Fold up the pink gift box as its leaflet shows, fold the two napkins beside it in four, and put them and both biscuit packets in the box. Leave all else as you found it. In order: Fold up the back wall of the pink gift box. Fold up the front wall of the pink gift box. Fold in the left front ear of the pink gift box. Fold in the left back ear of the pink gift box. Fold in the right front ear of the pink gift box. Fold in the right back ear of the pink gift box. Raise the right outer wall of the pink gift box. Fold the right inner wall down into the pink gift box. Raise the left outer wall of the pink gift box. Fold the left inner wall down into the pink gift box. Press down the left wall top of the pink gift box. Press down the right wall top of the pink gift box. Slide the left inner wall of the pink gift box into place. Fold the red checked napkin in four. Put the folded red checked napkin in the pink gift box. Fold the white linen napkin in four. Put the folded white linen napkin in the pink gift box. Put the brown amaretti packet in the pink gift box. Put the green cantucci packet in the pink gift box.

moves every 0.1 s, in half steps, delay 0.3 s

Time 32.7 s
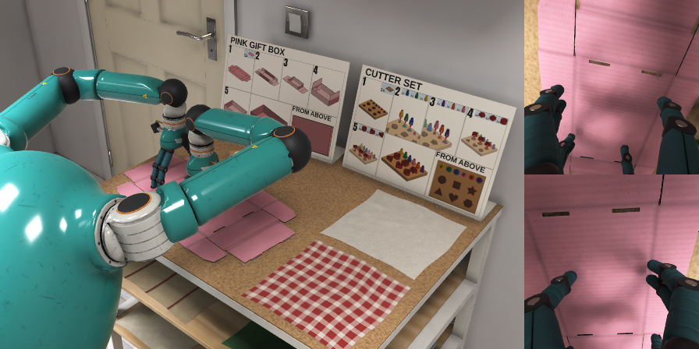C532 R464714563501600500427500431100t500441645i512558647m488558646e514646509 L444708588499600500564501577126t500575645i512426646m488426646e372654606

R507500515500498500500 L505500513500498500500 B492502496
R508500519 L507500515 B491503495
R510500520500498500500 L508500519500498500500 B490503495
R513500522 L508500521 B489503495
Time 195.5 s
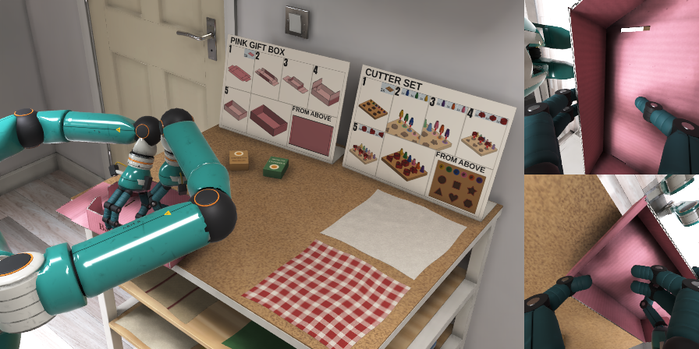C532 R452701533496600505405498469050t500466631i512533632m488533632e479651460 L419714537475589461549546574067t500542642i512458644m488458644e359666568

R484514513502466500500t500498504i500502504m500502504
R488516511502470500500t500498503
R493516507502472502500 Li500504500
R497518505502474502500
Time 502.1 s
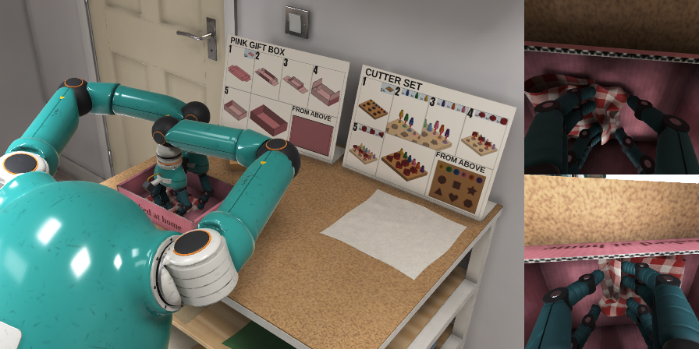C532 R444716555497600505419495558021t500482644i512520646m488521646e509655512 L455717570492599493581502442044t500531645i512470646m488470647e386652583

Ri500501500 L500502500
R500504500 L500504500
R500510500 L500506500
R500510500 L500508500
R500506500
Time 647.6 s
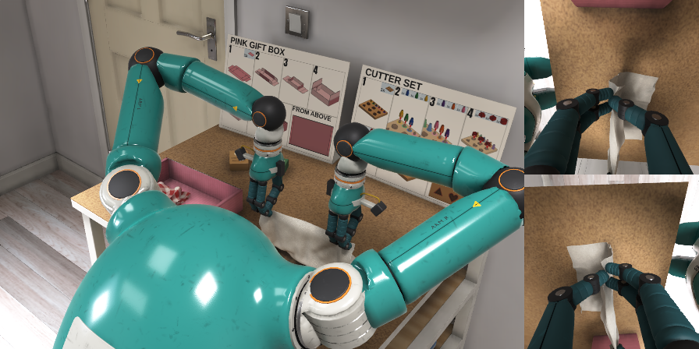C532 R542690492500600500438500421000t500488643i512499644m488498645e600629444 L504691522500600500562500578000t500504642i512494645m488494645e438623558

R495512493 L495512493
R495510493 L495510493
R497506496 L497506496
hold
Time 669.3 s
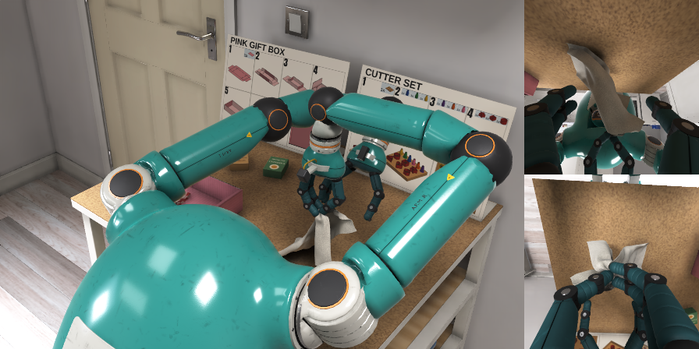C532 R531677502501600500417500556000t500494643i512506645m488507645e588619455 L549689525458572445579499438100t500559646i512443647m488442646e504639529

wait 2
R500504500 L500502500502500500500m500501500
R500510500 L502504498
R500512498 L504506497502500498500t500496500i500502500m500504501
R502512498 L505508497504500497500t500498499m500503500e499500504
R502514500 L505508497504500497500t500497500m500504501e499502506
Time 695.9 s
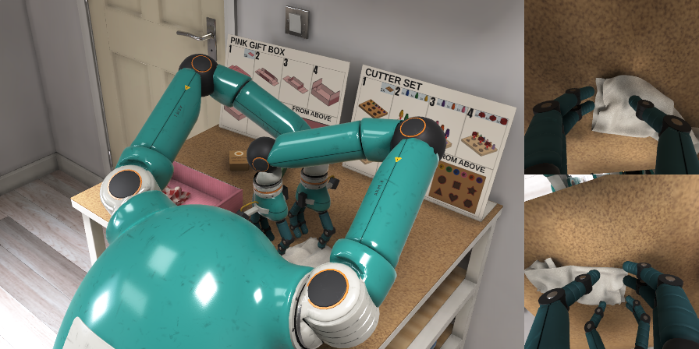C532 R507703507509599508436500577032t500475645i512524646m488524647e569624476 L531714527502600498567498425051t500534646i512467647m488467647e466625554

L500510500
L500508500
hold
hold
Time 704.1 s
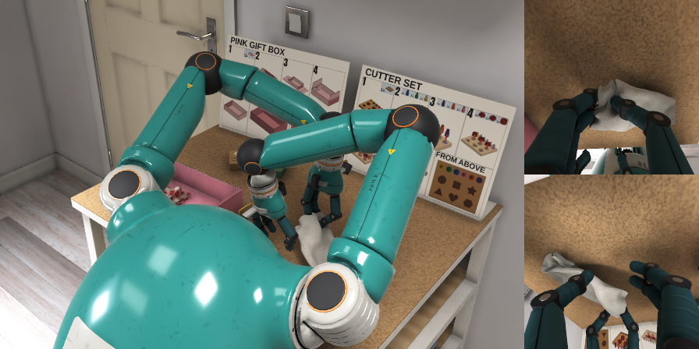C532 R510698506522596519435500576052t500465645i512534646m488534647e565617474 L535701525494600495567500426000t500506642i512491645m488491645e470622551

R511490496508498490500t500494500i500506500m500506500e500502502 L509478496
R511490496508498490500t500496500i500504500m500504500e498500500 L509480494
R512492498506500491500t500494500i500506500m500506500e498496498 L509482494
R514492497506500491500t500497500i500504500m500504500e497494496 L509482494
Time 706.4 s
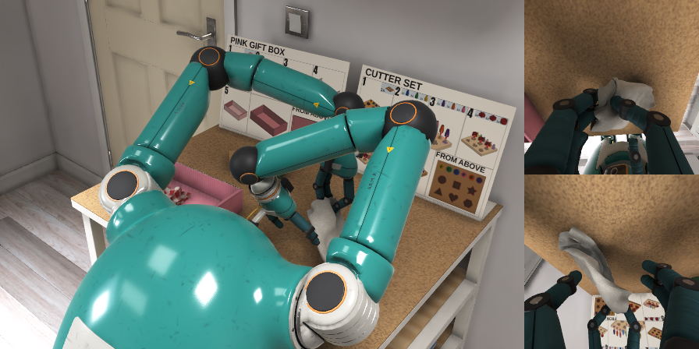C532 R520691504544585529436507577085t500448645i512550647m488550647e563615474 L541688522494600495567500426000t500506642i512491645m488491645e473617546

R518500511490508492500
R519500513492508491500
R517500513495506493500
R516502511495504495500
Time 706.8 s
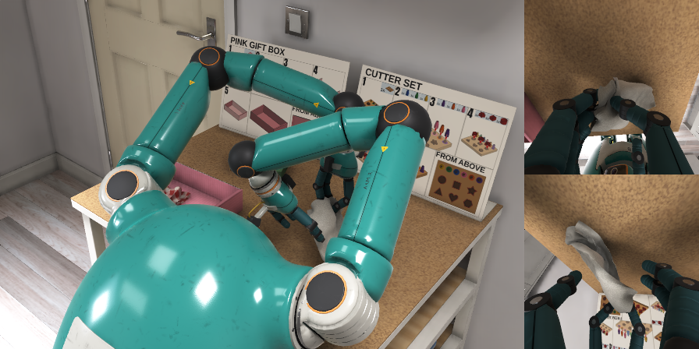C532 R523691506551584520441516579085t500448645i512550647m488550647e561615475 L541688522494600495567500426000t500506642i512491645m488491645e473617546

R516502511495502497500
R515500511497502496500
R511500512
R508500509498502498500
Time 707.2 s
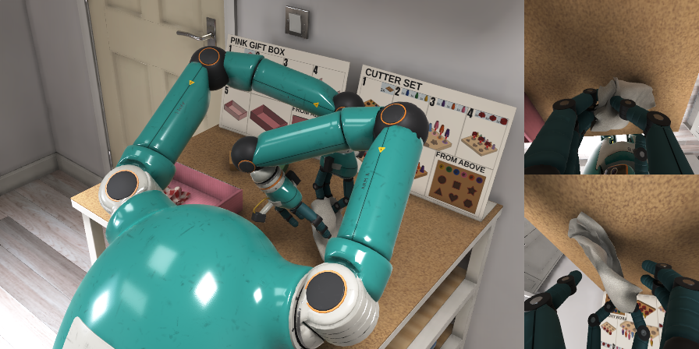C532 R527691508555582514446523581085t500448645i512550647m488550647e560617477 L541688522494600495567500426000t500506642i512491645m488491645e473617546

R505500505
hold
hold
hold
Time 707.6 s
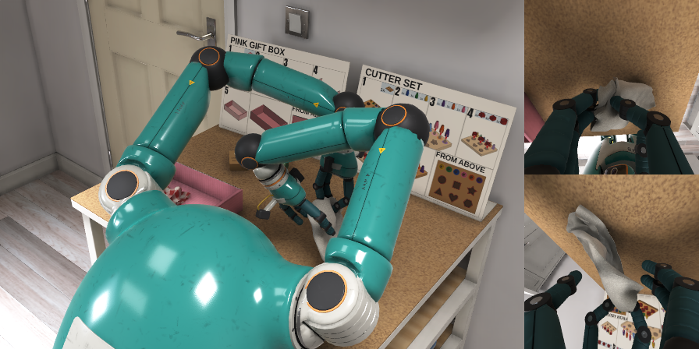C532 R529691511557582512447525581085t500448645i512550647m488550647e561618477 L541688522494600495567500426000t500506642i512491645m488491645e473617546

Rt500507500i500495500m500496500
R500498502
R502498502i500495500m500496500
R502498502t500502500i500495500m500495500
R502498502i500495500
R500498502i500495500m500495500
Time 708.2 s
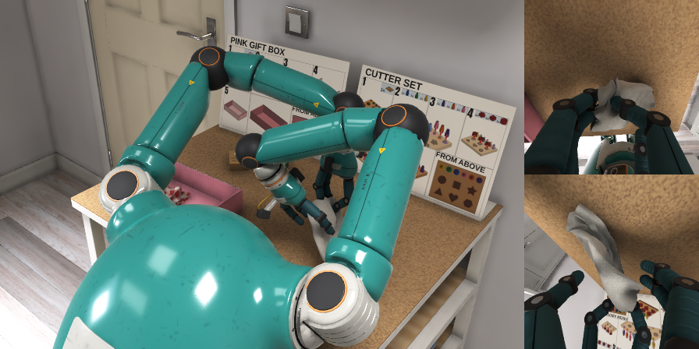C532 R529691511557581512447525581077t500453646i512547647m488548647e561618477 L541688522494600495567500426000t500506642i512491645m488491645e473617546

R500498502t500502500i500495500m500495500
R500498502t500504500i500495500m500495500
Rt500505500i500495500m500495500
Rt500505500i500495500m500495500
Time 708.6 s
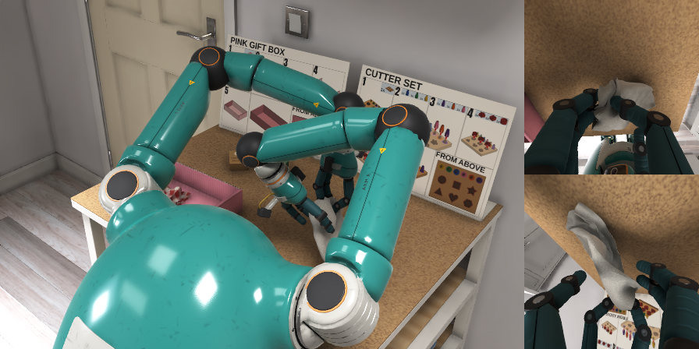C532 R530691511557581512447525581071t500455646i512542647m488543647e561618477 L541688522494600495567500426000t500506642i512491645m488491645e473617546

Rt500505500i500495500m500495500
Rt500505500i500495500m500495500
Rt500505500i500495500m500495500
Rt500505500i500495500m500495500
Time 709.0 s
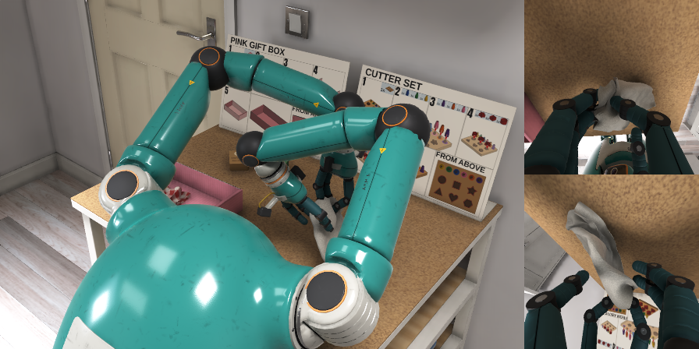C532 R530691511557581512447525581060t500460646i512536647m488537647e561618477 L541688522494600495567500426000t500506642i512491645m488491645e473617546

Rt500505500i500495500m500495500
Rt500505500i500495500m500494500
Rt500505500i500495500m500494500
Rt500505500i500495500m500494500
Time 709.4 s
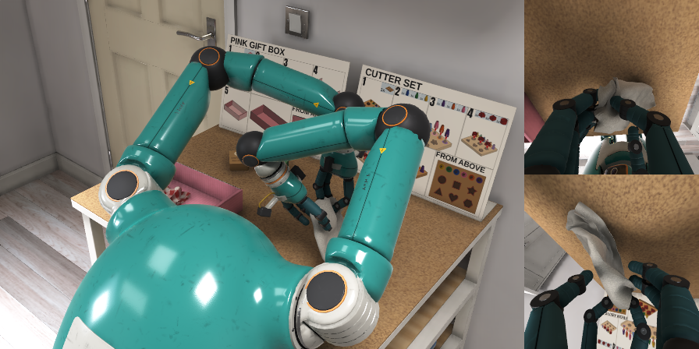C532 R530691511557581512447525581049t500465646i512531647m488532647e561618477 L541688522494600495567500426000t500506642i512491645m488491645e473617546

Rt500505500i500495500m500494500
Rt500505500i500495500m500494500
Rt500505500i500495500m500494500
Rt500505500i500495500m500494500
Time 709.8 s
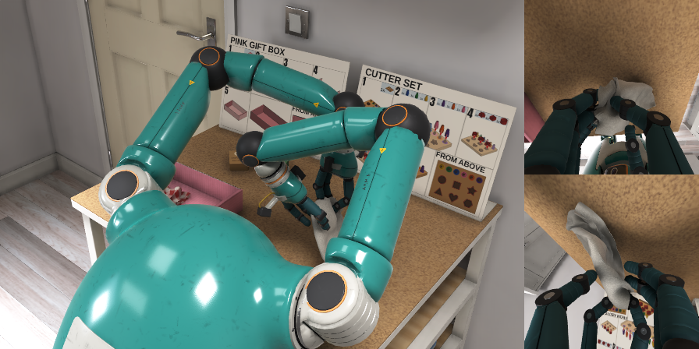C532 R530691511557581512447525581037t500471646i512525647m488525647e561618477 L541688522494600495567500426000t500506642i512491645m488491645e473617546

Rt500505500i500495500m500494500
Rt500505500i500495500m500494500
Rt500505500i500495500m500494500
Rt500505500i500495500m500494500
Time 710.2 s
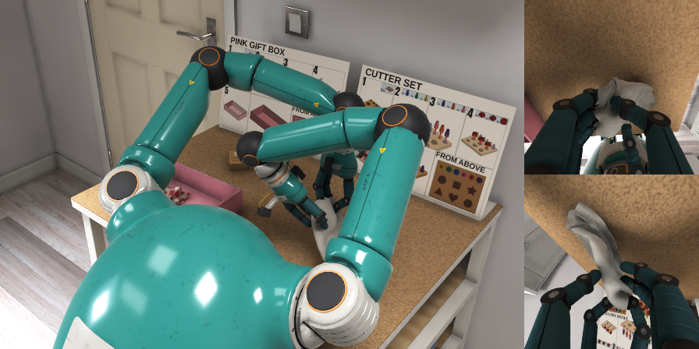C532 R530691511557581512447525581024t500477646i512519647m488518647e561618477 L541688522494600495567500426000t500506642i512491645m488491645e473617546

Rt500505500i500495500m500494500
Rt500505500i500495500m500494500
Rt500505500i500495500m500494500
Rt500505500i500495500m500494499
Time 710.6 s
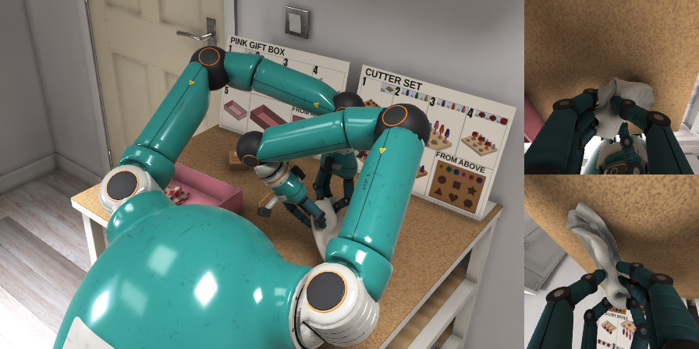C532 R530691511557581512447525581012t500483646i512513647m488512647e561618477 L541688522494600495567500426000t500506642i512491645m488491645e473617546

Rt500505500i500494500m500493499
Rt500505500i500494500
Rt500506500i500494500
Rt500503499i500497499m500497499
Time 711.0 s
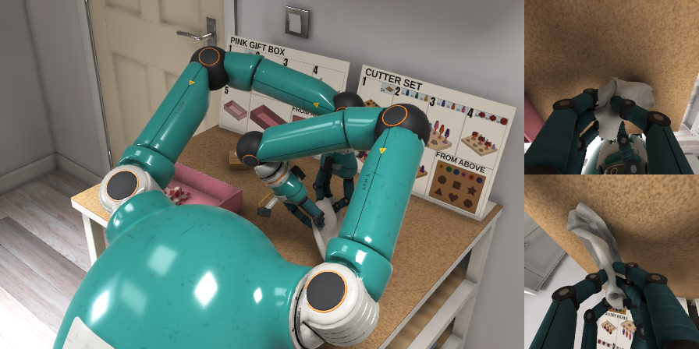C532 R530691511557581512447525581000t500489646i512508647m488505647e561618477 L541688522494600495567500426000t500506642i512491645m488491645e473617546

Rt500510495i500491496m500491496
Rt500517491i500486493m500486493
Rt500521489i500483491m500483491
Rt500520490i500484492m500483492
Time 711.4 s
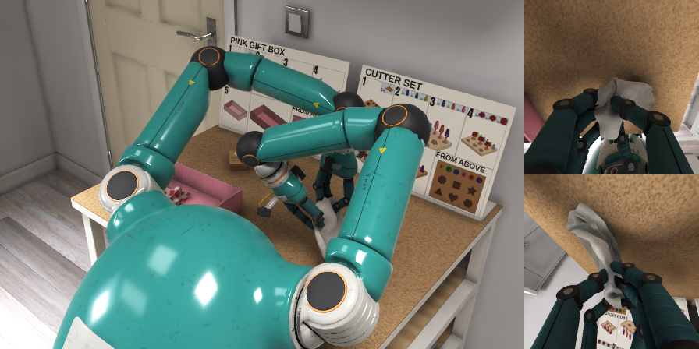C532 R530691511557581512447525581000t500491647i512505648m488504648e561618477 L541688522494600495567500426000t500506642i512491645m488491645e473617546

hold
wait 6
R500494500500500502500 L500494500
R500488498501498504500 L500488500
R500484498501498506500 L500486500
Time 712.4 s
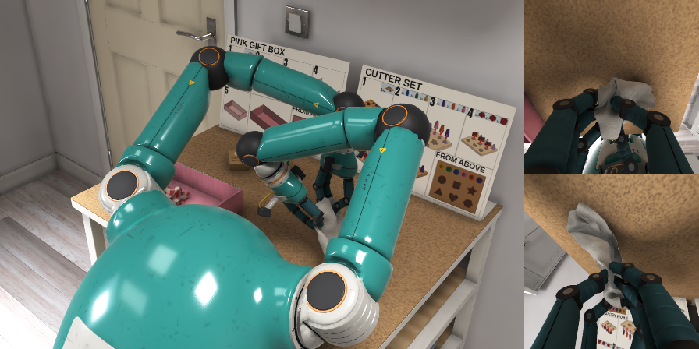C532 R530691511557581512447525581000t500492646i512504647m488503648e561618477 L541688522494600495567500426000t500506642i512491645m488491645e473617546

R498484498501498506500 L500486498
R498484498501498506500 L500484500
R498482498499498506500 L498482500
R498480498500498508500e511486484 L498480500
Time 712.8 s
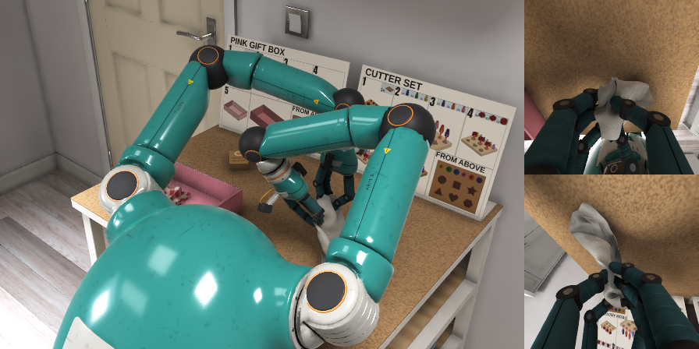C532 R530688511554583513446523581000t500492646i512504647m488503648e563617475 L541686522494600495567500426000t500506642i512491645m488491645e473617545

R498478498502496510500 L498478500
R497476496502496510500 L498476498
R497474496500496510500 L498476498
R496470499500496512500 L498472500
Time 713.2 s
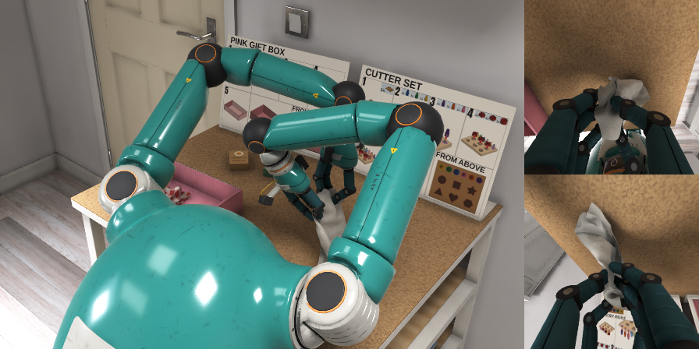C532 R529684511549586514443520580000t500492646i512504647m488503648e565615473 L540682522494600495567500426000t500506642i512491645m488491645e472615545

R496470501502498512500 L498470500
R496470499502498512500 L498470498
R496468499500496510500 L496470499
R494468499500496508500 L494468501e499504504
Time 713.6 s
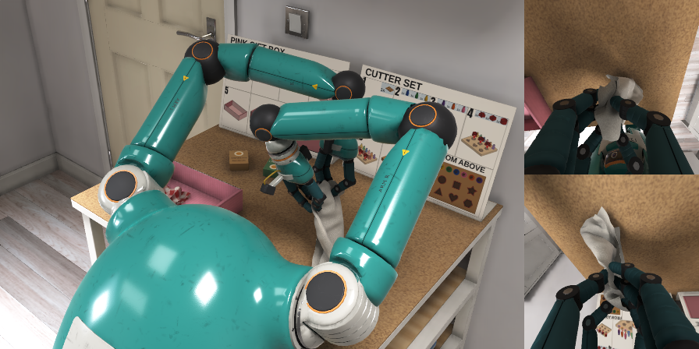C532 R528678510541590516439514578000t500492646i512504647m488503648e569613468 L540676522495600495567500425000t500507643i512491645m488491645e471614544

R492466500501498506500 L495468503
R492468502501498506500 L493470504
R492468502501498506500 L492468502
R492468502501498506500 L492470502
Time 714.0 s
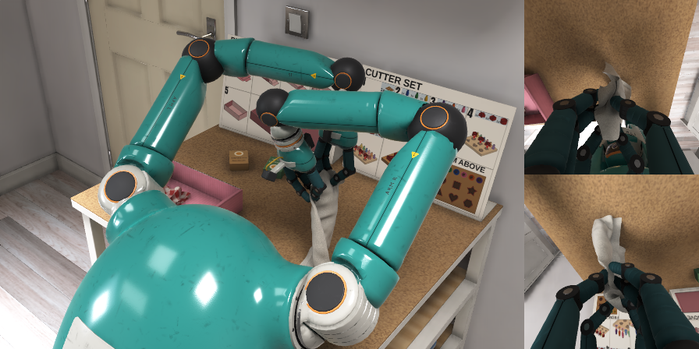C532 R527671510534592518436509577000t500492646i512504647m488503648e572612465 L539669522494600495567500425000t500507643i512491645m488491645e470612544

R490470502501498506500 L490472502
R490472502501498506500 L491474504
R492476502499498504500e496490493 L491474504
R493478504499498504500e495488493 L493476504
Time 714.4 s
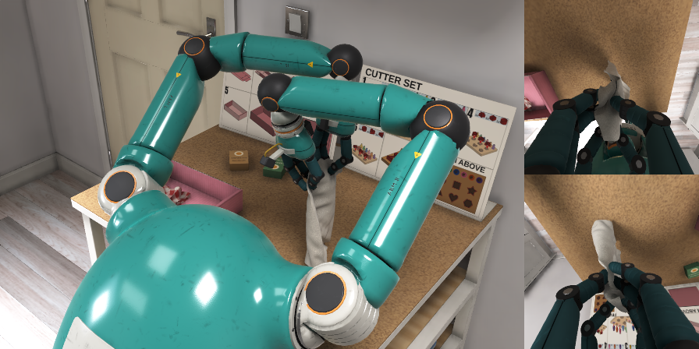C532 R525664510530594519435506576000t500492646i512504647m488503648e572610463 L537663522494600495567500426000t500507643i512491645m488491645e468611544

R491478504501500504500 L492478502
R490480502501500504500 L492482502
R492484502501498504500 L493484504
R495484503501498504500 L493486504
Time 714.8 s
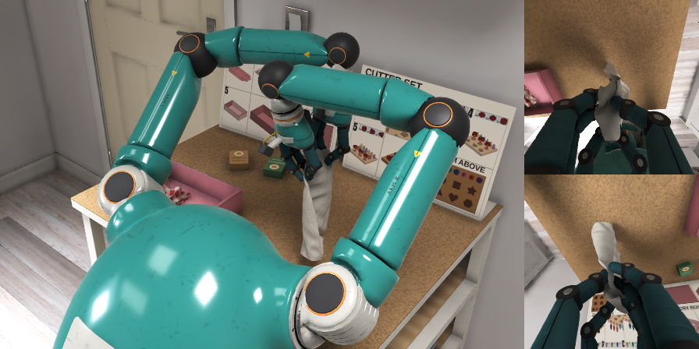C532 R523659511526595519434503575000t500492646i512504647m488503648e572608462 L535657523494600495567500426000t500507643i512491645m488491645e466609543

R495484503 L495486503
R494486501500500502500 L495486503
R494490501 L494488501
R498494502500500502500
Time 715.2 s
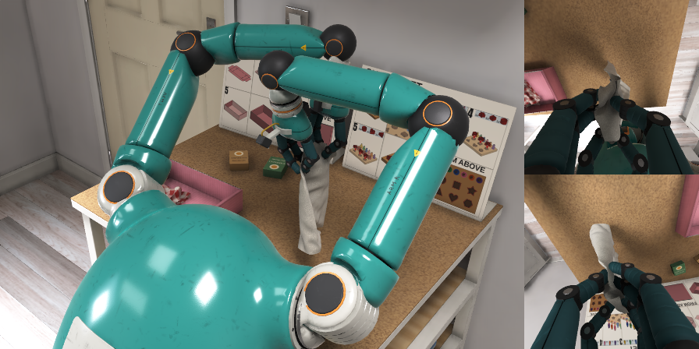C532 R521655511523595520433501574000t500492646i512504647m488503648e571607461 L533654523494600495567500425000t500507643i512491645m488491645e465608543

hold
hold
hold
hold
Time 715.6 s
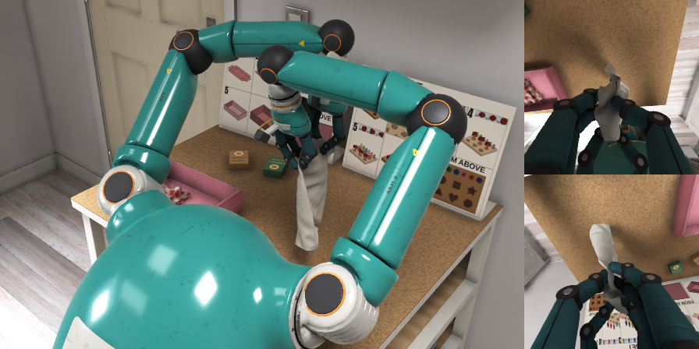C532 R520653512522595520433500574000t500492646i512504647m488503648e570606461 L532652523494600495567500425000t500507643i512491645m488491645e464608543

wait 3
R496498503500498500500 L497498505
R493496505 L493496507500498500500
R491496508 L492496510
R491496508498498502500 L492496510500498500500
R490496510 L490496512500498500500
R488496511498498502500 L489496515500498500500
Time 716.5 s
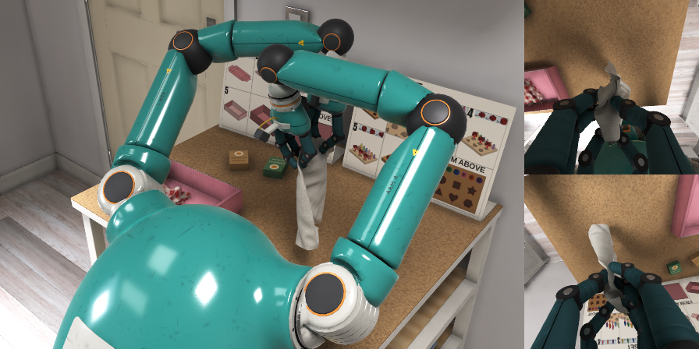C532 R519653512522595520432500574000t500492646i512504647m488503648e570606462 L532652524494600495567500426000t500507643i512491645m488491645e463608543

R486494513498496500500 L487496515502496500500
R485494515498496500500 L485494517e482494502
R485494515500496502500 L483494518500496500500
R485494515500496502500 L482494520500496500500
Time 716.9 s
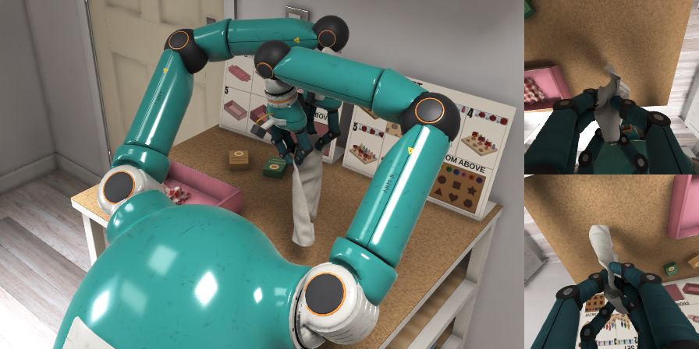C532 R517652514520596519432500573000t500492646i512504647m488503648e568607464 L530651527494600495568500427000t500507643i512491645m488491645e461608544

R483494518498496502500 L482494520500496500500
R481492518498496502500 L482492522500496500500
R481492516498496502500 L482492522500496500500
R483492516498496502500 L484494520502496500500
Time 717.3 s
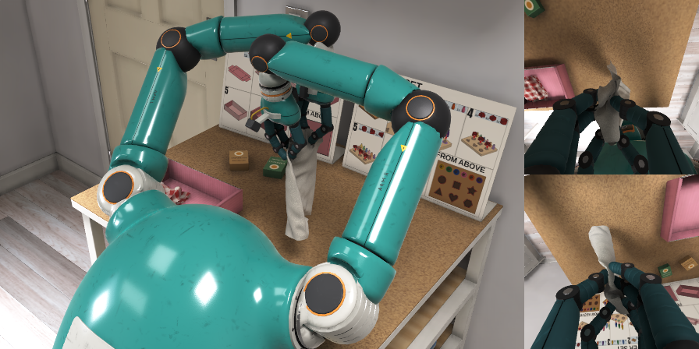C532 R514651518519596519429500571000t500492646i512504647m488503648e565607466 L526649531495600495570500429000t500507643i512491645m488492645e457607545

R485494515498496500500 L483494518502496500500
R485494515498496500500 L485494517500496500500
R486494513500496502500 L487494515
R488494513500496502500 L489494515500498500500
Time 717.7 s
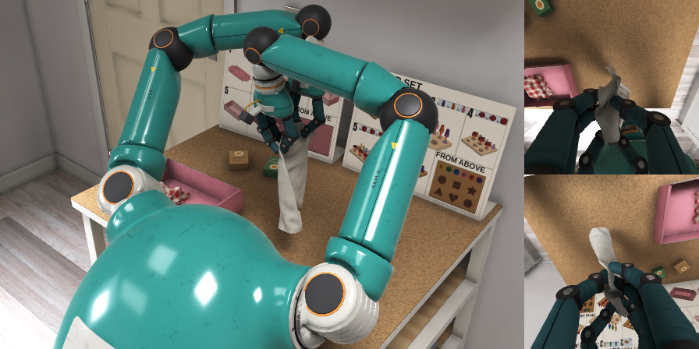C532 R510649521517597518427500568000t500492646i512504647m488503648e560607469 L522648535495600496573500431000t500507643i512491645m488491645e453608547

R490496510e484496503 L490496512
R489498508498498500500 L490496510500498500500
R491496508 L490496510
R493496507 L494496509502498500500
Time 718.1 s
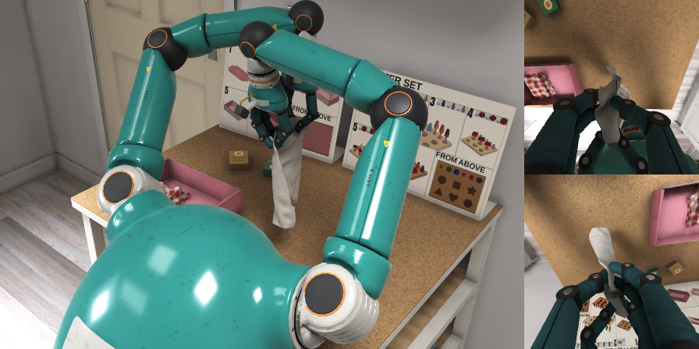C532 R507648524515597517425500566000t500492646i512504647m488503648e557608471 L519647539496600495574500433000t500507643i512491645m488492645e450608548

hold
R498500500 L498500500500498500500
L500500500
hold
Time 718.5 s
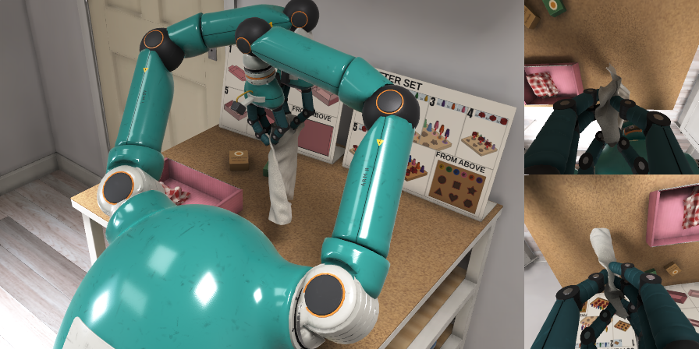C532 R505647526515597517425500566000t500492646i512504647m488503648e554607472 L517646541496600496575500434000t500507643i512491645m488492645e448609548

hold
hold
hold
hold
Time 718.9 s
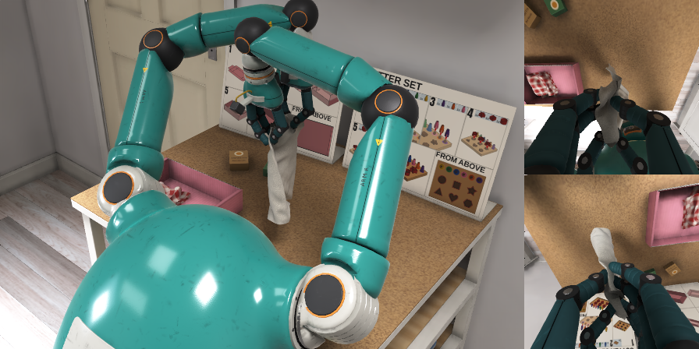C532 R505647526515597517425500566000t500492646i512504647m488503648e554607472 L517646541496600496576500434000t500507643i512491645m488492645e448609548

hold
hold
hold
hold
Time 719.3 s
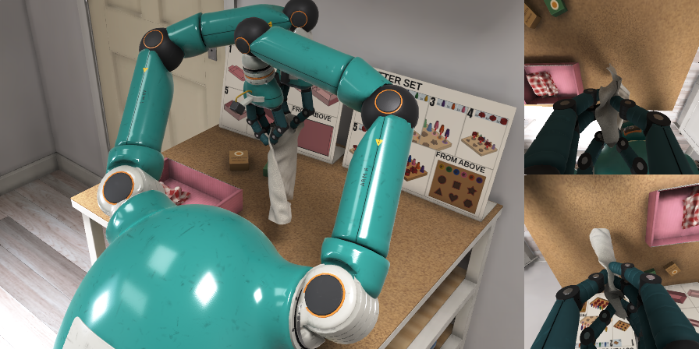C532 R505647526515597517425500566000t500492646i512504647m488503648e554607472 L517646541496600496576500434000t500507643i512491645m488492645e448609548

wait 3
B500502500
B499505501
B499510502
B499514502
B499517503
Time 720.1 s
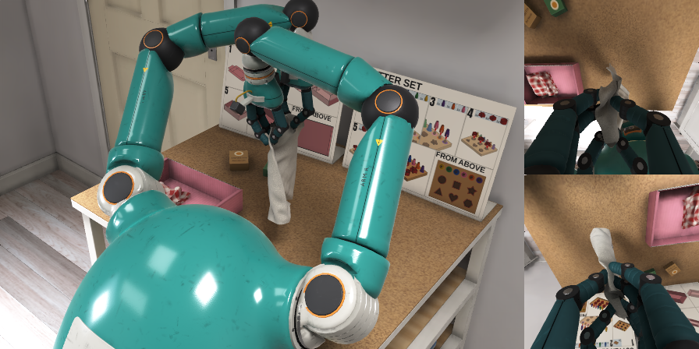C532 R505647526515597517425500566000t500492646i512504647m488503648e554607472 L517646541496600496576500434000t500507643i512491645m488492645e447609548

B498520504
B498524504
B497527504
B497530505
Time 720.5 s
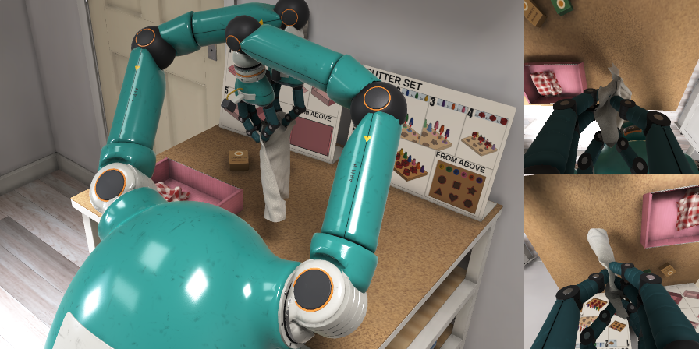C532 R499647529515597517424500565000t500492646i512504647m488503648e549607476 L511646544496600496576500435000t500507643i512491645m488492645e442609551

B497532505
B497534506
B497536506
B497537506
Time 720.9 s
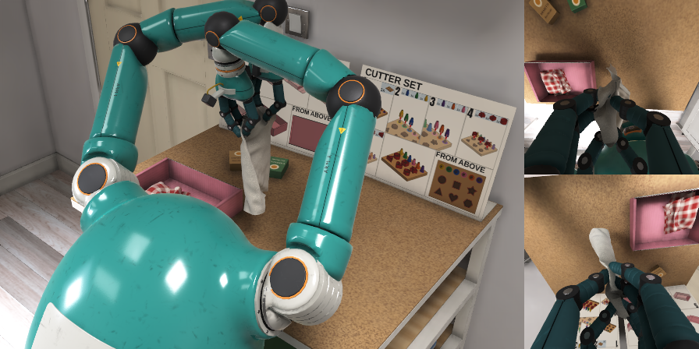C532 R488647536515597517423500564000t500492646i512504647m488503648e538607483 L500646551496600496577500436000t500507643i512491645m488492645e431609557

B496537506
B496538507
B496539507
B497538506
